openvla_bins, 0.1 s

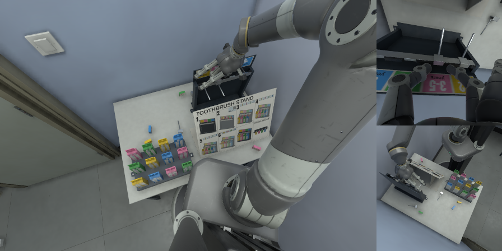R 158 -244 795, -16 21 96, -90 36 -23, 36, tips 0 -31 176, 30 124 157, 0 28 179, -30 124 157. Base. Head 14 64. Camera 881, 0 -43 -90

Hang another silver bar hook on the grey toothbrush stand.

127 127 120 127 128 128 61 128 128 128 128 128 128 128 128 128 128 128 128 128 128 128 128 128
